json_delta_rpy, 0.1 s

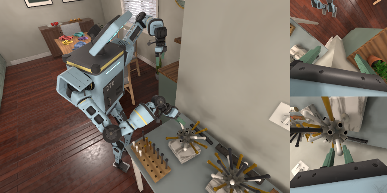R 610 -92 1021, 71 8 -70, -63 51 -58, 27. L 341 291 1216, 0 0 -100, 0 100 0, 110. Base. Camera 678 -714 1742, -34 69 -64, 92 39 -6

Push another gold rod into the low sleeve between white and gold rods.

{"right": {"position": {"x": -6.4, "y": -1.5, "z": 7.3}}}
